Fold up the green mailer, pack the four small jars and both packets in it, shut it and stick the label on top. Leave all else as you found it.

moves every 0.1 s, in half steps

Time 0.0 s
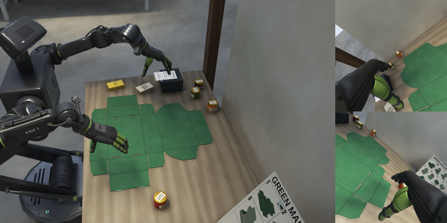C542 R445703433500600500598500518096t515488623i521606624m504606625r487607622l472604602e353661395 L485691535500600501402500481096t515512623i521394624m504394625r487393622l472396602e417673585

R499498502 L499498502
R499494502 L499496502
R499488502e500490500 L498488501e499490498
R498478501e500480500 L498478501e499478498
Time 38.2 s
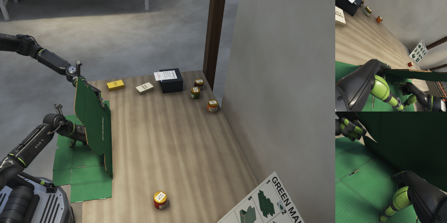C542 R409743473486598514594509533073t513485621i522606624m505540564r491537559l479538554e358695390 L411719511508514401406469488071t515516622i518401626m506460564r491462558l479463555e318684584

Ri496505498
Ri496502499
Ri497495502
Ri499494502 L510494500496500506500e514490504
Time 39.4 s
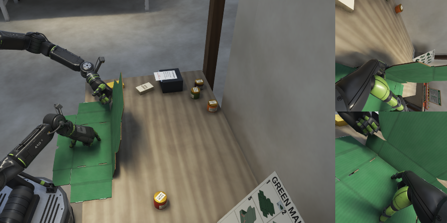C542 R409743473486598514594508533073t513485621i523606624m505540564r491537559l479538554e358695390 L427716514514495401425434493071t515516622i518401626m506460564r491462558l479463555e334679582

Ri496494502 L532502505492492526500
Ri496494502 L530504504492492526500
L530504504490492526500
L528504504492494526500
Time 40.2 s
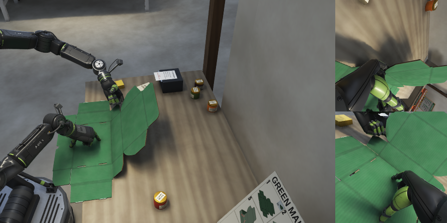C542 R409743473486598514594509533073t513485621i521606624m505540564r491537559l479538554e358695390 L442720517528492404460408496071t515516622i518401626m506460564r491462558l479463555e348674577

Ri502495502 L522510504494496526500
L508508514498494520500
Ri500496501 L491502534502494506500
Ri499496501 L479500548504496498500
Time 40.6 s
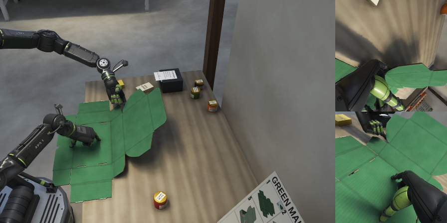C542 R409743473486598514594509533072t513485621i523605625m505540564r491537559l479538554e358694390 L444722521533494406473404497071t515516622i518402626m506460564r491462558l479463555e351672576

Ri497499500 L473500550504496496500
Ri496503499 L473502552508500494500
Ri496506498 L473504554512508492500
Ri497506497 L477506544512510492500
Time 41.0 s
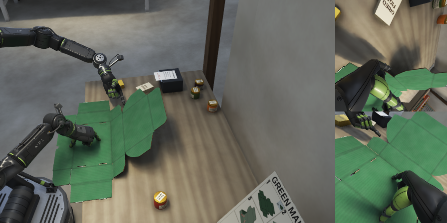C542 R408743474486598514594509533074t513485621i520607624m505540564r491537559l479538554e358695390 L438723533531498405469405492071t515516622i518402626m506460564r491462558l479463555e344671581

Ri499504498 L486504528510506494500
Ri501503499 L492502512
Ri503503499 L496500502502502500500
Ri504502499
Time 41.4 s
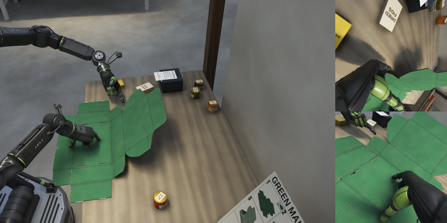C542 R408743473486598514594509533074t513485621i521609623m505540564r491537559l479538554e358695390 L436724537528502404466407488071t515516622i518402626m506460564r491462558l479463555e343671582

Ri504499501
Ri503496502
Ri501494502
Ri499494502 L500498500
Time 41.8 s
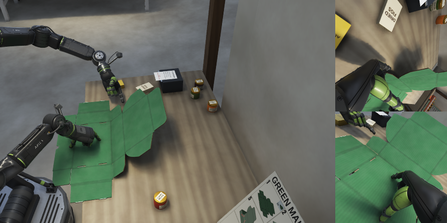C542 R409743473486598514594509533073t513485621i523607624m505540564r491537559l479538554e358695390 L436724537528502404466407488071t515516622i518402626m506460564r491462558l479463555e343671582

Ri497493502 L502498500
Ri496494502
Ri495496501
Ri496499500
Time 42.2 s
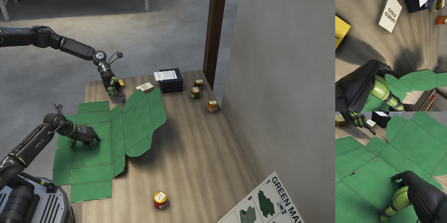C542 R409743474486598514594509533072t513485621i521604625m505540564r491537559l479538554e358694390 L437724538528502404466407489071t515516622i518402626m506460564r491462558l479463555e343671582

Ri497500500
Ri499503499 L494500496502500498500
Ri501503499 L484508490508502488500
Ri502502499 L472516486516506478500
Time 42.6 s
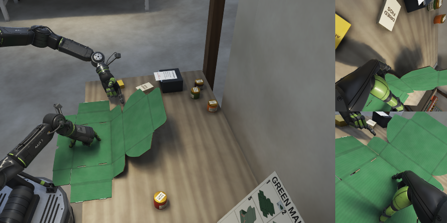C542 R408743473486598514594509533074t513485621i520608623m505540564r491537559l479538554e358695390 L434725536527504404460410485071t515516622i518402626m506460564r491462558l479463555e342671583

Ri503499500 L468518486520508474500e470500516
Ri503498501 L472516482518506476500e474500514
L486510472510504486500e490502504
Ri501500500 L497502462
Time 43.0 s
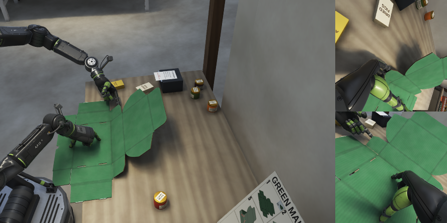C542 R409743473486598514594509533074t513485621i523608624m505540564r491537559l479538554e358695390 L430729531524510403447418478071t515516622i518402626m506460564r491462558l479463555e337671585

Ri499498501 L505498458500500498500
Ri498497501 L503498462
Ri496497501 L492494474504500492500
Ri496495501 L480492488508500482500
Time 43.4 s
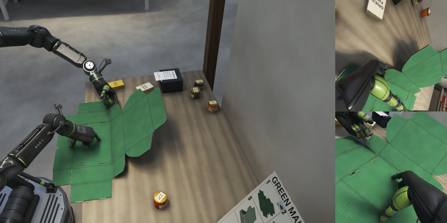C542 R409743473486598514594509533074t513485621i521607624m505540564r491537559l479538554e358695390 L429728525524511404443421477071t515516622i518401626m506460564r491462558l479463555e338672584

Ri496494502 L474492494508500480500
Ri497493502 L474492492508500480500
Ri498494502 L474490488508500478500
Ri499493502 L474492484510500476500
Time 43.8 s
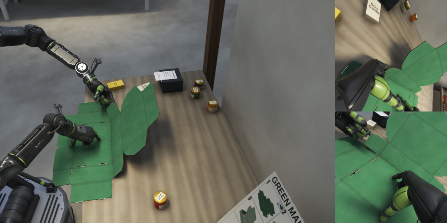C542 R409743474486598514594509534073t513485621i520607624m505540564r491537559l479538554e358695390 L424727523526513404431433472071t515516622i518401626m506460564r491462558l479463555e331672587

Ri501494502 L474494482510500474500
Ri502494502 L476494480510500476500
Ri502494502 L480492472514498482500
Ri502494502 L485488466516494488500
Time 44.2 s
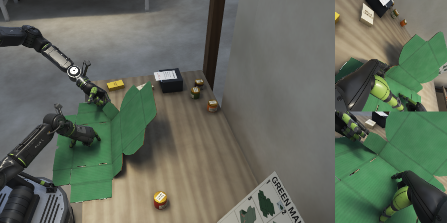C542 R409743473486598514594509533073t513485621i522607624m505540564r491537559l479538554e358695390 L419726519529518406422448466071t515516622i518400626m506460564r491462558l479463555e326674588

Ri501494502 L487484462516492490500e538448509
Ri500494502 L487488464516492490500e538458503
Ri498494502 L491494464518492490500
Ri497495502 L493498462518492490500
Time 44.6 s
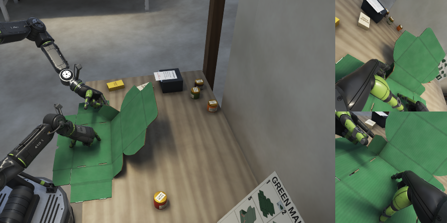C542 R409743473486598514594509533073t513485621i522607624m505540564r491537559l479538554e358695390 L418725512537526411421459455071t515516622i517400626m506460564r491462558l479463555e335665589

Ri496494502 L495502460520494490500
Ri496493502 L499502458520494490500
L505504450518490494500
L513510444518488498500
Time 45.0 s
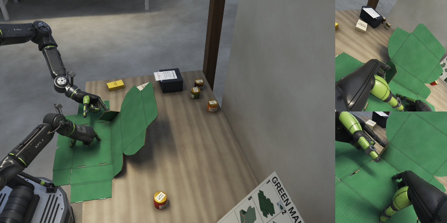C542 R409743474486598514594509533073t513485621i520606624m505540564r491537559l479538554e358695390 L418726504544535417422470446071t515516622i518400626m506460564r491462558l479463555e343667584

Ri500493502 L519516444520488500500
Ri501492502 L521520454518490500500
Ri502492503 L514514472512494500500
Ri502494502 L504502494504502500500
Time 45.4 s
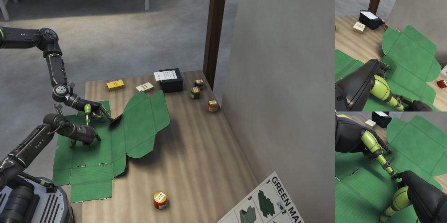C542 R409743473486598514594509533073t513485621i522606624m505540564r491537559l479538554e358695390 L423730495549545426425478437071t515516622i518401626m506460564r491462558l479463555e352671575

R492512496 L496488518498516504500
R490508496i499494502 L495480536496530506500
Ri498494502 L493474542494536508500e471442544
R492506496498500504500i497495502 L493474542494538508500e479438536
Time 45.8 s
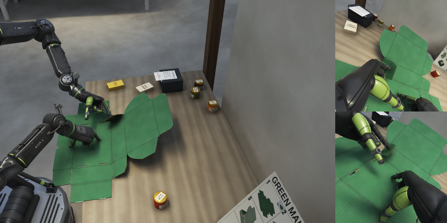C542 R409743473486598514594509533073t513485621i522607624m505540564r491537559l479538554e358695390 L421726502530544415415472455071t515516622i518402626m506460564r491462558l479463555e348663582

R490504494i496493502 L493474540496538508500e484444526
R490502494 L493476536498534508500e484458520
Ri498493502 L494484520498520504500e490480510
Ri500497501 Le498496502
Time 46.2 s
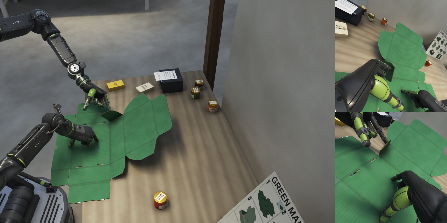C542 R408742473485598514594509533071t513485621i519602625m505540564r491537559l479538554e358695389 L419723508511543410409468473071t515516622i518402626m506460564r491462558l479463555e344654587

Ri502501500 L498498498
Ri504506498
Ri506505498 L498496502500504502500
R496502498i506505498 L496488516498516504500
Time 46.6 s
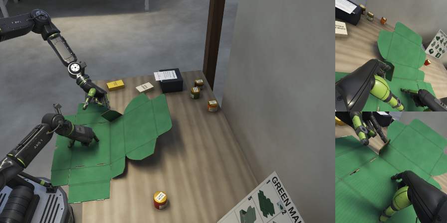C542 R408742473485598513594510533072t513485621i523605625m505540564r491537559l479538554e358695389 L419722509508543410409467476071t515516622i518401626m506460564r491462558l479463555e344654587

R496500498i504505498 L494478530496530506500
R494498500i501506498 L491476538496536508500e478516508
R494496498i497506498 L491476538496536508500e486522502
R494496498i493505497 L491476538496536508500e498522496
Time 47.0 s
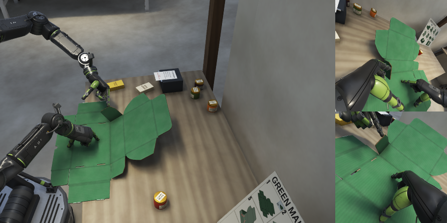C542 R407742473484598513594511533075t513485621i523610623m505540564r491537559l479538554e358695389 L416718518482540410408461501071t515516622i518402626m506460564r491462558l479463555e340657589

R496492496500500498500i493501499 L490476532498536506500e508514492
R496486496502500496500i498497501 L488486514508532496500
R494482496504500494500i502495502 L488492498516528484500
R494480496504500492500i503495502 L488494494518526480500
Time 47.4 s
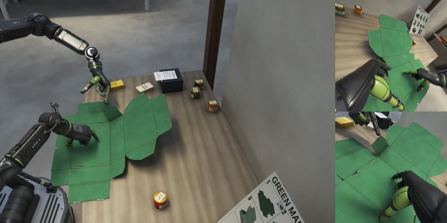C542 R406740472488598515594507533073t513485621i520607623m505540564r491537559l479538554e357695388 L414716521465548420408465519071t515516622i518402626m506460564r491462558l479463555e342658588

R492480498502500492500 L486496494520524480500
R494480498502500492500i501497501 L488496494520524478500
R494480498504500492500 L488496496520524478500
R494480498504500492500i500498501 L488496494520524480500
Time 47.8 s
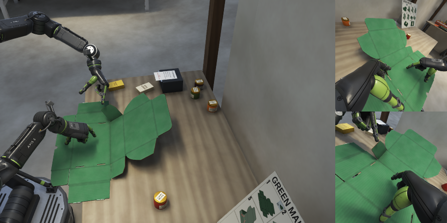C542 R405736472494598516594501533072t513485621i521603625m505540564r491537559l479538554e356695386 L411716521460565435408476532071t515516622i518402626m506460564r491462558l479463555e342656588

R494480498502500494500e502494492 L486496494520524480500
R494480496502500494500 L486498492518524480500
R494480496504500492500i500503499 L486498494518524480500
R494482498504500492500 L486498494520524480500
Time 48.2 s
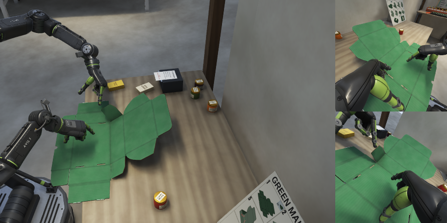C542 R405732472499598518594495533072t513485621i521604625m505540564r491537559l479538554e355694384 L409717521461579452413484546071t515516622i518402626m506460564r491462558l479463555e343654588

R494480498502500492500 L484496494520524478500
R494480496502500492500 L484496494520524478500
R494480496504500492500 L484498494520522480500
R494480498504500494500 L486498492520522480500
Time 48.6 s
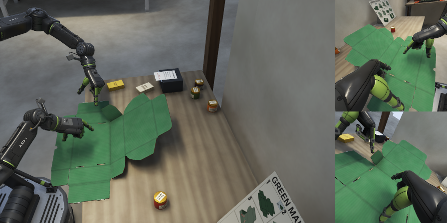C542 R404728472505598520594489533073t513485621i521606624m505540564r491537559l479538554e354695382 L406717521468590471420490559071t515516622i518402626m506460564r491462558l479463555e342652589

R490482498502500492500 L486500490520524480500
R480490498504500486500 L490508486520528486500e518494492
R470498500506500482500 L496516480520530490500e534498481
R466500503506500482500 L498520476520530492500e538502477
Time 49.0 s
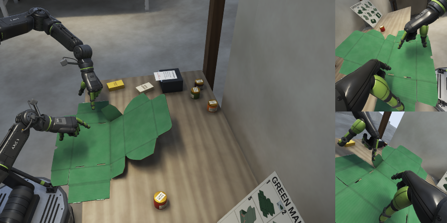C542 R400726472515596523592478532073t513485621i521606624m505540564r491537559l479538554e351697380 L405720518474596491433488574071t515516622i518402626m506460564r491462558l479463555e345651587

R466500503506500480500 L496520476520530492500
R466502501506500480500 L496520476520530492500
R466500501506500480500 L496520476520530492500
R466500503506500480500 L496520476520530492500
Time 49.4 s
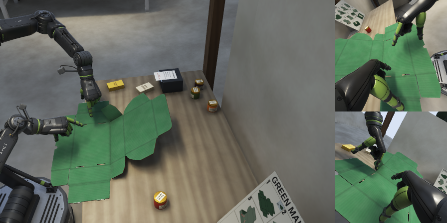C542 R393726473529592527587463531073t513485621i521606624m505540564r491537559l479538554e342702378 L405725514480597511451480585071t515516622i518402626m506460564r491462558l479463555e353652582

R466502503506500482500e466516493 L496518476520530492500
R470502500506500482500 L496518480520528492500
R474500500504500484500 L498516482516524494500
R480500502504498490500 L498510486510516496500
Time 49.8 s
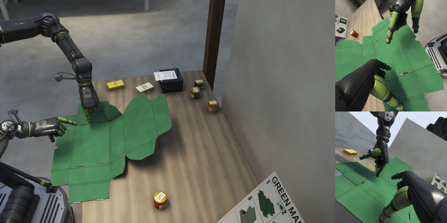C542 R388727474540587530582452530073t513485621i521606624m505540564r491537559l479538554e335705377 L405729511489596527467471590071t515516622i518402626m506460564r491462558l479463555e359653576

R488498500 L498504494506508498500
R496498498500500498500 L496500498
hold
L498498498500500498500
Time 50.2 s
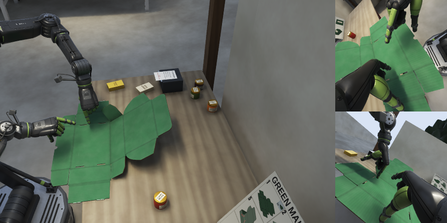C542 R387726474541586530581450530073t513485621i521606624m505540564r491537559l479538554e333706377 L405730511490595529469469590071t515516622i518402626m506460564r491462558l479463555e360653575

hold
hold
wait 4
R486506496504502488500 L494504494502504502500
R472512492508504474500 L492512490504508502500
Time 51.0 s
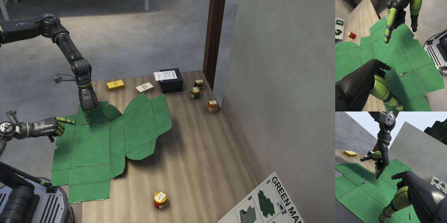C542 R386727474544584531580447529073t513485621i521606624m505540564r491537559l479538554e331707376 L404730510490595529470469590071t515516622i518402626m506460564r491462558l479463555e361653575

R466516491508504470500 L492516488506508500500
R466516493508504470500e450512495 L494514488504508500500
R468516494508504470500 L494516488504508500500
R470518494508502470500 L496516490504508500500
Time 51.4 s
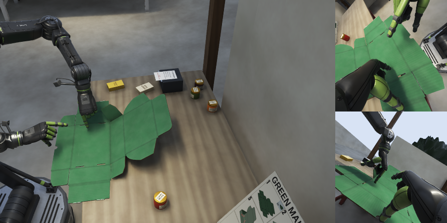C542 R380730473563570534566429524073t513485621i521606624m505540564r491537559l479538554e319710375 L403734508492594533476466591071t515516622i518402626m506460564r491462558l479463555e363655572

R476520494508502468500 L496514494
R484522494510502468500 L498514496
R488524496510502468500 L498514498500500500500
R490524496509504466500 L498514500
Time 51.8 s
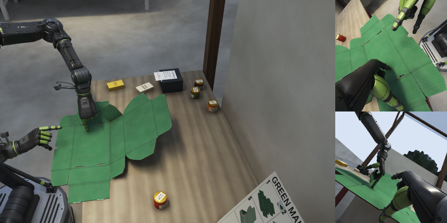C542 R377735472578551536548414519073t513485621i521606624m505540564r491537559l479538554e315711377 L403738507492594534477465591071t515516622i518402626m506460564r491462558l479463555e364657571

R490524496509502466500 L498514500
R494522496510502470500 L498516500
R514514500508502478500 L498518502i500496499
R538506505506500488500
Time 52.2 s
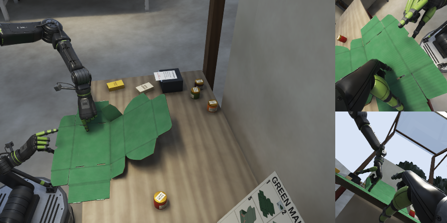C542 R376739471587530538528405512073t513485621i521606624m505540564r491537559l479538554e317714383 L403738507493594532477467592069t515516622i518405627m506460564r491462558l479463555e364658571

R550502505504500492500
R548500505502500494500
R532486504498502506500
R514474502492502520500 Li500496499
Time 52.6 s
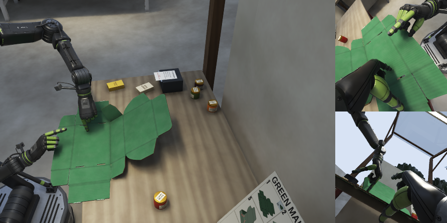C542 R385739473589526539524403510074t513485621i521606624m505540564r491537559l479538554e322714386 L403738507493595531477468592069t515516622i519405627m506460564r491462558l479463555e363658571

R508470502490502526500 L494516504
R512472502490502526500
R514476502492502526500
R516480504492502526500
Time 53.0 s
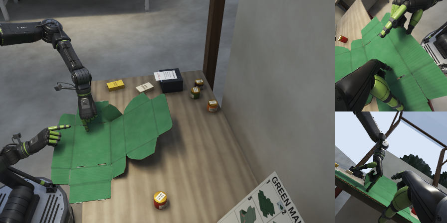C542 R388734473581547534544412516078t513480619i521606624m505540564r491537559l479538554e319713382 L403738507493595531477468592069t515516622i518405627m506460564r491462558l479463555e363658571

R516484504492502524500 Li500498500
R516486504492502524500e506498500
R516488504492502528500
R518488504494502528500
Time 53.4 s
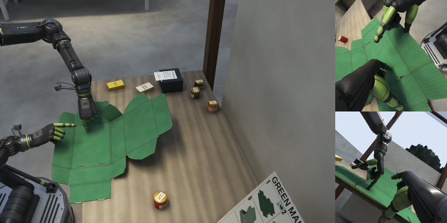C542 R390732473573562530559421520078t513480619i521606624m505540564r491537559l479538554e320712381 L403738506493595531477468592069t515516622i518405627m506460564r491462558l479463555e363658571

R520490504494502528500
R522490506492502530500 Li500499500
R522492506493502532500
R522498504493502536500e550490513
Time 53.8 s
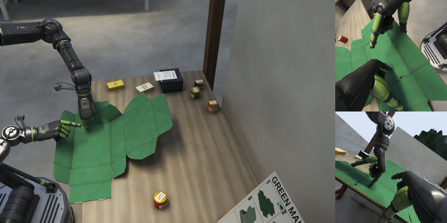C542 R394731474555579525576439522078t512480619i521606624m505540564r491537559l479538554e325712384 L403738506493595531477468592069t515516622i518405627m506460564r491462558l479463555e363658571

R524500504493502536500
R522500504492502530500
R514500502494502522500
R510500500496502512500
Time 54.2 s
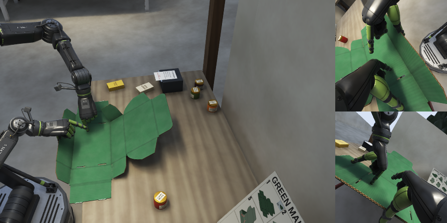C542 R397732475537590521588459524078t512480619i521606624m505540564r491537559l479538554e334710387 L403738506493595531477468592069t515516622i518405627m506460564r491462558l479463555e363658571

R506500500
R504502500500502502500
hold
Li500499500
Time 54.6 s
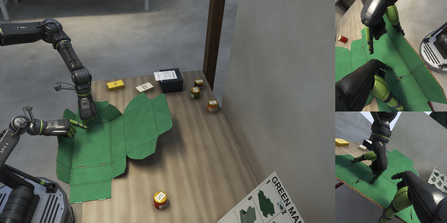C542 R397732475535591521589461523078t512480619i521606624m505540564r491537559l479538554e334710387 L403738506493595531477468592069t515516622i518405627m506460564r491462558l479463555e363658571

R506502500498500504500
R516504500496502516500
R526506500494504528500
R532508500495504536500 L496516506508500504500
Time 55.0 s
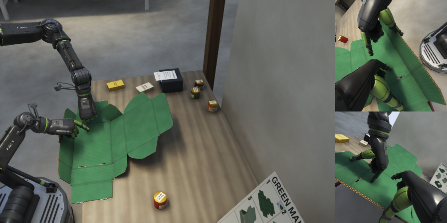C542 R399732475522596518594474524079t512479619i521606624m505540564r491537559l479538554e339708389 L403738506493595531477468592069t515516622i517405627m506460564r491462558l479463555e363658571

R532508502495504536500
R526510500492504532500
R520512500494504528500e536482519
R516514498494504526500
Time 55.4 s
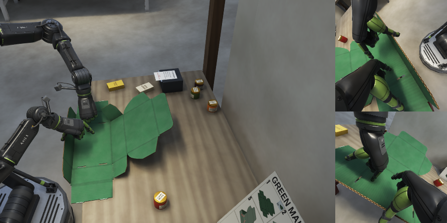C542 R403734475499599515597497522079t512479619i521606624m505540564r491537559l479538554e347705394 L404738506493595531477468592069t515516622i517405627m506460564r491462558l479463555e364658571

R516514498494504526500
R516516498494504526500
R516516498494504526500 Li500499500
R512516496494506526500
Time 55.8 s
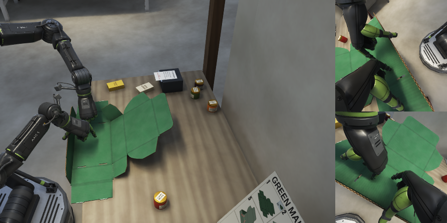C542 R404736475482598512597515521079t513479619i521606624m505540564r491537559l479538554e353702399 L403738506493595531477468592069t515516622i517405627m506460564r491462558l479463555e364658571

R510518496494506526500
R510518496494506524500
R510518496494504524500
R510518496494504524500 Li500499500
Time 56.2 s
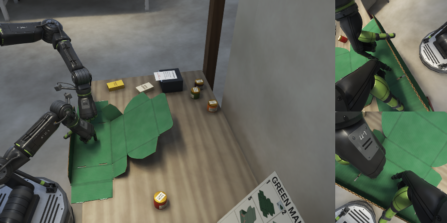C542 R405738475462592510592536517079t513479619i521606624m505540564r491537559l479538554e357699404 L403738506493595531477468592069t515516622i517405627m506460564r491462558l479463555e364658571

R508518496494504520500
R504518494496504514500
R502520494496504512500i500499500
R500522494i500498501 Li501500500
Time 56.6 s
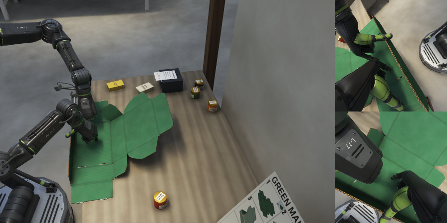C542 R407738475457589511590542516077t512480619i521603625m505540564r491537559l479538554e359697407 L403738506493595532477468592069t515516622i517405627m506460564r491462558l479463555e364658570

Ri500496502
Ri500494502
Ri500498501
Ri499502499
hold
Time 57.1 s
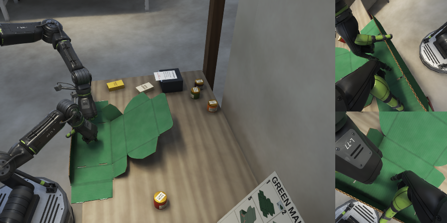C542 R407738475457590511590541516076t512480619i521601626m505540564r491537559l479538554e359697407 L403738506493595531477468592069t515516622i517406627m506460564r491462558l479463555e364658570

L492510510506500502500e504494498
L488486518502498502500
R494518492 L486460524498498500500i500502500
L490442524492496498500i500501500
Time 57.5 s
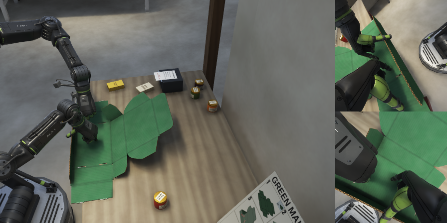C542 R407738475456589511589542516076t512479619i521601626m505540564r491537559l479538554e359697407 L402735509493595530476469592069t515516622i517405627m506460564r491462558l479463555e361655574

L482440528488496496500
L463448545482496488500
L445456559474496482500
L437460567472496480500
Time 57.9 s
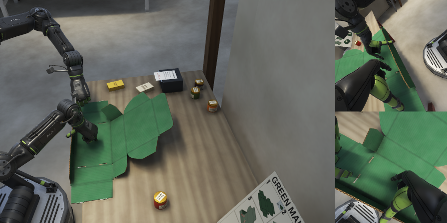C542 R407738475456589511589542516076t512480619i521601626m505540564r491537559l479538554e359697407 L395724518500599516472485595069t515516622i517405627m506460564r491462558l479463555e344650588

L437466563474494480500
R494518492 L437490545478494482500
L436512529484494484500
L436520523486496484500
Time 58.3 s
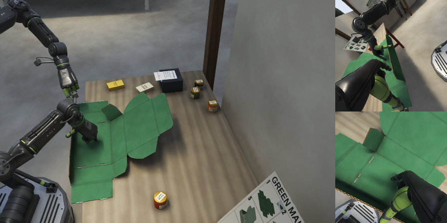C542 R407738475456589511589542516076t512480619i521602625m505540564r491537559l479538554e359697407 L381721528514599500467505594069t515516622i517405627m506460564r491462558l479463555e318645597

L446530519486496486500
L480556504488498494500
L516570494490500502500
L546548503494502506500
